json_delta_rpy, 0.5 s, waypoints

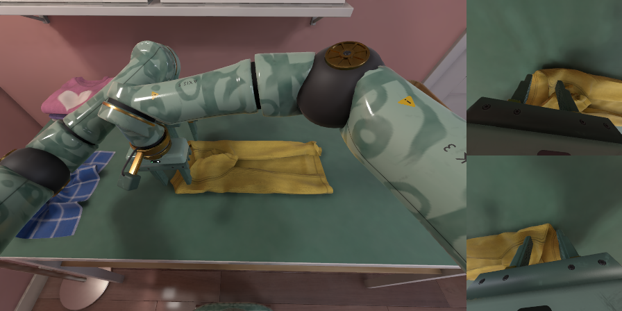R 425 138 54, 1 -9 -100, 0 100 -9, 49. L 566 136 56, 0 -8 -100, 1 -100 8, 47. Base. Head 0 52. Camera 181 0 455, 62 0 -78, 0 -100 0

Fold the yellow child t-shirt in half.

{"right": {"position": {"x": 1.4, "y": -0.4, "z": -38.6}, "rotation": {"roll": 0.5, "pitch": 0.0, "yaw": 0.5}}, "left": {"position": {"x": 1.3, "y": 0.8, "z": -40.7}}}
